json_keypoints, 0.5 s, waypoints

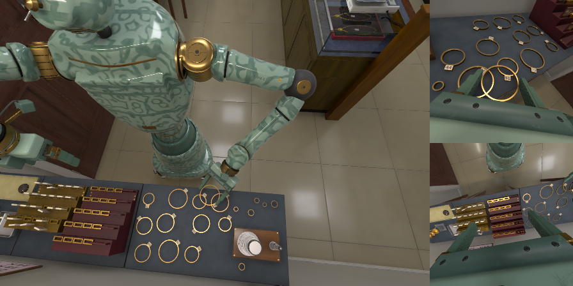R 392 -124 1182, 0 0 -100, 0 100 0, 110. L 414 273 872, 61 -53 -59, -65 -76 1, 79. Base. Camera 533 326 1650, -40 -5 -92, -4 100 -4
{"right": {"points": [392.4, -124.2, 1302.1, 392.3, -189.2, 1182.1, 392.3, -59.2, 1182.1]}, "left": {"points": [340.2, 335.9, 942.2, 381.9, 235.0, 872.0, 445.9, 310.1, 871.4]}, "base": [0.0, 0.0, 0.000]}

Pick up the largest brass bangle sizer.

{"right": {"points": [392.5, -124.3, 1302.0, 392.4, -189.3, 1182.0, 392.4, -59.3, 1182.1]}, "left": {"points": [341.3, 335.8, 942.5, 377.5, 229.4, 872.0, 451.2, 315.9, 870.8]}, "base": [0.1, -0.2, 0.000]}
